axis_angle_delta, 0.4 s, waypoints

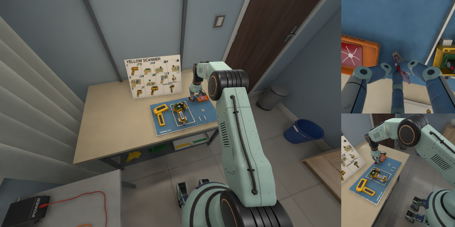R 639 -56 856, 0 0 -100, 12 99 0, 4, tips 0 -11 146, 10 6 147, -7 3 147. Base. Camera 45 201 1512, 58 -8 -81, -13 -99 0

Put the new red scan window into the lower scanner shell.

position: 0.0 0.0 0.4; gripper: 0.8; thumb: 0.0 1.8 -0.9; index: -2.3 -1.3 -1.5; middle: 2.0 -1.0 -1.5
